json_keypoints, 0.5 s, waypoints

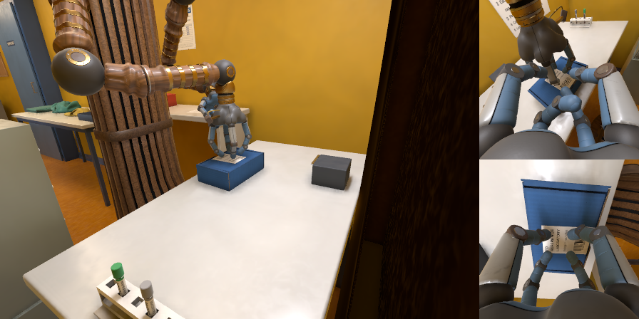R 481 -33 102, 4 0 -100, -70 71 -2, 52, tips 0 -36 179, 36 0 179, 0 36 179, -36 0 179. L 375 45 192, 62 -67 -40, -52 -74 43, 0, tips 0 42 179, 44 0 179, 0 26 114, -18 0 179. Base. Camera 968 -741 401, -50 79 -36, 85 52 -4
{"right": {"points": [476.5, -33.2, 221.8, 506.5, -58.4, 102.8, 455.9, -7.0, 101.0], "thumb": [0.0, -35.8, 179.3], "index": [36.1, -0.2, 179.0], "middle": [-0.1, 36.0, 178.8], "ring": [-35.6, 0.3, 178.9]}, "left": {"points": [300.7, 125.7, 240.7, 369.9, 37.7, 196.5, 380.3, 52.4, 187.8], "thumb": [0.0, 41.9, 179.0], "index": [44.3, -0.3, 178.6], "middle": [0.2, 25.6, 113.7], "ring": [-17.6, 0.4, 179.0]}, "base": [0.0, 0.0, 0.000]}

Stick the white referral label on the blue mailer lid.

{"right": {"points": [473.7, -33.5, 204.7, 503.4, -58.7, 85.6, 452.5, -7.6, 84.0], "thumb": [0.0, -35.7, 178.7], "index": [36.5, -0.1, 178.7], "middle": [0.0, 35.6, 178.6], "ring": [-34.6, 0.3, 178.8]}, "left": {"points": [300.8, 125.7, 240.2, 370.0, 37.6, 196.2, 380.5, 52.5, 187.5], "index": [43.1, -1.3, 177.4], "middle": [0.2, 25.6, 113.9], "ring": [-17.9, 1.0, 179.2]}, "base": [-0.2, -0.1, 0.000]}
